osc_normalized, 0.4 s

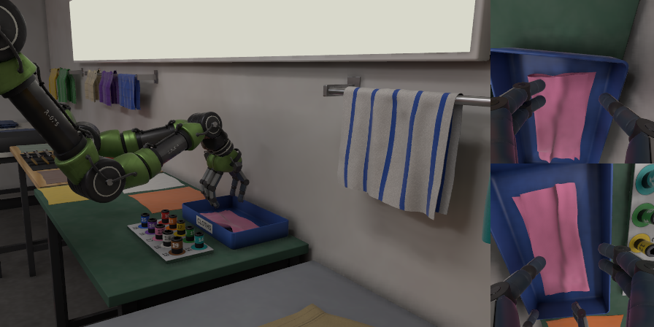R 676 -89 98, 0 0 -100, -100 3 0, 69, tips 0 -44 145, 12 42 147, -12 43 147. L 727 44 75, 0 0 -100, 100 1 0, 70, tips 0 44 145, 12 -43 147, -12 -43 146. Base. Camera 28 -1207 487, 52 83 -21, 85 -53 0

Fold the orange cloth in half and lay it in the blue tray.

[-0.003, 0.000, -0.018, 0.000, 0.002, 0.012, -0.11, 0.000, 0.000, 0.000, 0.000, 0.000, 0.000, 0.000, 0.000, 0.000, -0.199, 0.195, 0.058, -0.005, -0.010, 0.029, -0.12, 0.000, 0.000, 0.000, 0.000, 0.000, 0.000, 0.000, 0.000, 0.000, 0.000, 0.000, 0.000]
